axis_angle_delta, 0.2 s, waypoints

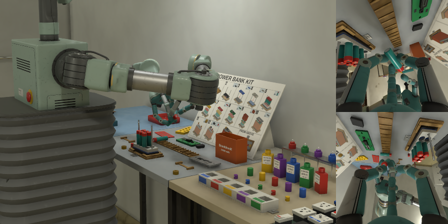R 488 -40 166, -2 65 -76, -92 29 28, 26, tips 0 -21 147, 18 11 146, -18 10 146. L 498 18 117, 0 -65 -76, 99 13 -10, 20, tips 0 21 147, 13 -9 146, -14 -8 146. Base. Camera -588 -1786 577, 50 84 -20, 86 -51 -1

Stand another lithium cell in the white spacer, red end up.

right position: 1.4 0.2 0.1; rotation: 0.61 0.43 -0.67 7.1; gripper: 2.6; thumb: 0.0 0.0 0.0; index: 0.0 0.0 0.0; middle: -0.1 0.0 0.0
left position: -0.2 -0.7 0.8; rotation: -0.45 -0.61 -0.65 9.6; gripper: 0.5; thumb: 0.0 -0.9 -0.3; index: -0.2 0.5 -0.2; middle: 0.2 0.6 -0.2
base: 0.0 0.0 0.0
